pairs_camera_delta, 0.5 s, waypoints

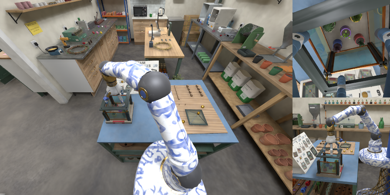R -199 18 683, 0 66 75, -70 -54 47, 126, tips 0 -67 148, 64 38 148, -62 37 148. Base. Head 0 49. Camera 1605, 0 -66 -75

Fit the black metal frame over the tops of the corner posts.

position x=-1 y=+9 z=+8 rotation rx=+0.1 ry=-0.5 rz=-0.5 grip=+16 thumb thumb_x=+0 thumb_y=-15 thumb_z=-4 index index_x=+12 index_y=+10 index_z=-6 middle middle_x=-12 middle_y=+10 middle_z=-6 | base forward=+0 left=+0 turn_left=+0.0 | head pan=-0.1 tilt=+0.0
